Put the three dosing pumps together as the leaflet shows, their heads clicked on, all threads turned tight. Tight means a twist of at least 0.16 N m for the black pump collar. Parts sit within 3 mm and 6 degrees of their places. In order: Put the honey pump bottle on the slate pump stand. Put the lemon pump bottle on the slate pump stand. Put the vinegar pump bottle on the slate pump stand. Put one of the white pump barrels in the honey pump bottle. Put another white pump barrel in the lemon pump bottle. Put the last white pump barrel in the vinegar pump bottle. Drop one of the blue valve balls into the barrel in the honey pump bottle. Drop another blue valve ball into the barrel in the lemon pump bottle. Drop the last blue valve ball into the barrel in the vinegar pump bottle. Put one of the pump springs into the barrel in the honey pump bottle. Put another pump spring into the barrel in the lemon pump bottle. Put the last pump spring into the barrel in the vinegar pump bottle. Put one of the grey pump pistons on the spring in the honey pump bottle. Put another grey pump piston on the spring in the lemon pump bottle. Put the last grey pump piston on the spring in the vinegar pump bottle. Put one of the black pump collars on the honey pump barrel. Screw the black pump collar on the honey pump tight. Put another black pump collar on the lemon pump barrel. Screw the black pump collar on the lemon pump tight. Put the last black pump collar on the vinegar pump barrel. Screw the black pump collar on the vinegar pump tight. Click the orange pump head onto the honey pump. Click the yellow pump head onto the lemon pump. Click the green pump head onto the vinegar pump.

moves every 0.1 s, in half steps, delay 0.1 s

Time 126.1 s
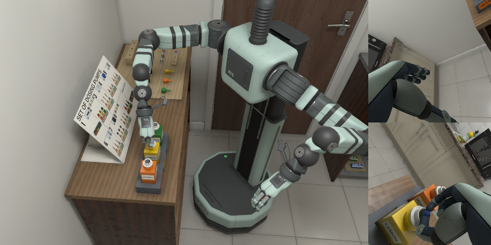C546 R467725436500600500514500401006t514525591i515550592m506537555r492536548e463667527 L564716370500600501587500549081t513510603i518411604m503411605r489410602e645682399

Rt500501500m500499504r500499504
R501496502m500500505r500498505
R501486502m500500505r500499505
R499472507500502500500m500500504
R489468525500510500500r500500502
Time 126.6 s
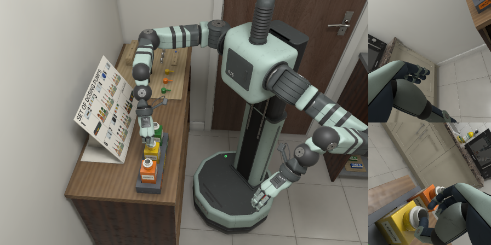C546 R467724436500600500514500401010t514524591i514555592m506537560r492534553e463666527 L564716370500600501587500549081t513510603i518411604m503411605r489410602e645682399

R479470547500520500500i500501500
R469482573499530498500r500500501e494502570
R464496595499534498500e498512589
R464510606500536500500
R467514607500536500500t500499500
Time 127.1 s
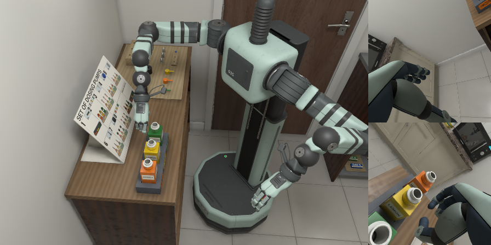C546 R460719451500600500493500400010t514524591i514555592m506537562r492534555e462665543 L564716370500600501587500549081t513510603i518411604m503411605r489410602e645681400

R473518606500536500500
R477518605500536500500
R480520607502536499500e531514589
R481522609502536499500
R485522608500536500500
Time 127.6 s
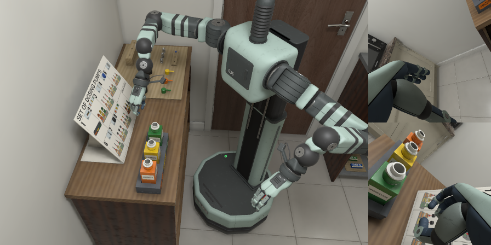C546 R452724480500600500459500409011t514523591i514556592m506537562r492534555e468667569 L564716371500600501587500549081t513510603i518411604m503411605r489410602e645681400

R489522608500536500500
R494522608500536500500
R496522609500536500500i500501500
R498522608500538500500
R501522609502538499500
